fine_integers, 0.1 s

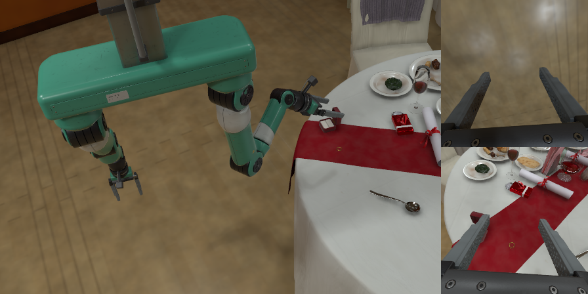R 205 -583 971, 18 -80 -57, -98 -21 0, 80. L 336 210 657, 1 0 -100, 0 100 0, 80. Base. Camera -1073 -26 2195, 71 -8 -70, -23 -97 -12
20519,-58282,97137,18406,-14805,9629,8000,33621,21037,65692,-5,31333,6,8000,0,0,0

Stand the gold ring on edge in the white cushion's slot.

20516,-58279,94285,18404,-14806,9632,8000,33575,21035,62913,-4,31361,8,8000,1,5,-2
